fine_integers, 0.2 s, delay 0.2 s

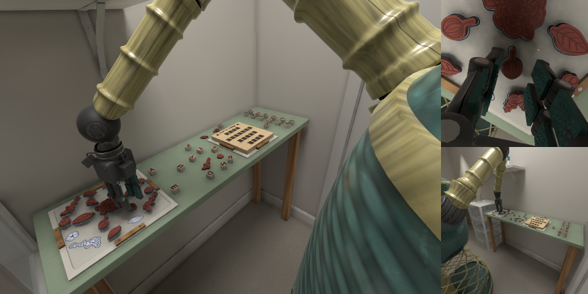R 669 75 57, 4 2 -100, 36 -93 0, 34. Base. Camera 158 164 453, 64 -58 -51, -70 -71 -8
66909,7501,5717,-30789,-5766,-607,3446,0,0,0

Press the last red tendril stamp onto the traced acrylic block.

67132,2369,7459,-31319,-2223,-516,3946,5,1,3
